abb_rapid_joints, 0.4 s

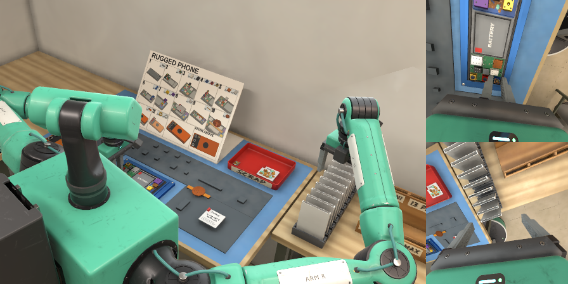R joints 90 37 -65 85 -93 115 -133, 648 -246 237, 0 0 -100, 0 -100 0, 110. L joints 72 88 -81 136 83 -84 -31, 362 388 30, 0 0 -100, -98 -18 0, 18. Torso joints 531. Base. Camera -246 -593 996, 59 54 -60, 70 -72 5
T_ROB_R: MoveAbsJ [89.5,37.2,-64.6,84.7,-93.0,114.9,-133.3], vmax, fine, tool0;
T_ROB_R: g_MoveTo 110.0;
T_ROB_L: MoveAbsJ [71.8,88.3,-80.8,136.5,83.1,-84.3,-31.3], vmax, fine, tool0;
T_ROB_L: g_MoveTo 18.2;
Set_torso [530.5];
Set_base [0.0,0.0,0.0];

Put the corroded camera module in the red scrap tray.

T_ROB_L: MoveAbsJ [71.8,88.3,-80.8,136.4,83.2,-84.3,-31.4], vmax, fine, tool0;
T_ROB_L: g_MoveTo 13.5;
